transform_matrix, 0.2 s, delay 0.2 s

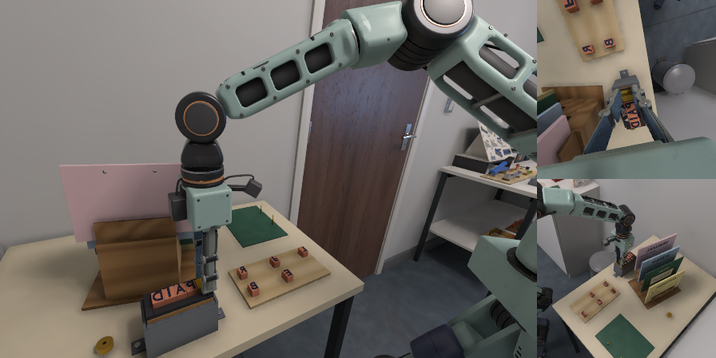R 623 54 109, -1 0 -100, -64 77 0, 23. Base. Camera 480 392 433, 12 -93 -35, -99 -15 7
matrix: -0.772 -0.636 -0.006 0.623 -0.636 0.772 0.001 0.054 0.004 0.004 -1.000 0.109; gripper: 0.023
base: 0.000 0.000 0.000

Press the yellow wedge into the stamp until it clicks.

matrix: -0.772 -0.636 -0.005 0.623 -0.636 0.772 0.001 0.054 0.004 0.004 -1.000 0.111; gripper: 0.013
